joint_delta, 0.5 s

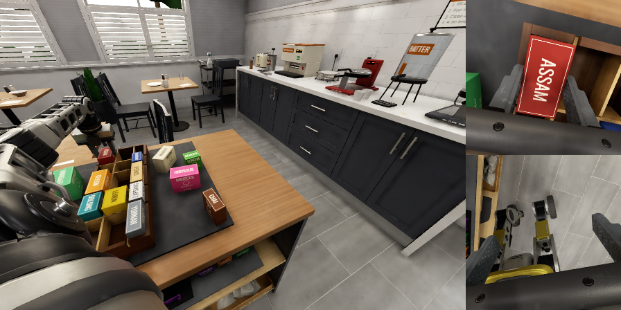R joints 119 55 -88 130 -61 98 -102, 290 -179 266, 0 0 -100, 0 -100 0, 110. L joints 17 81 -4 38 71 -80 9, 264 788 85, 6 18 -98, 87 -50 -4, 46. Torso joints 439. Base. Head 35 35. Camera 111 51 469, 66 47 -58, 58 -81 0

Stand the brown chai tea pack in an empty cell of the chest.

R500500500500500500500500 L510506501500500488497515 B500500500
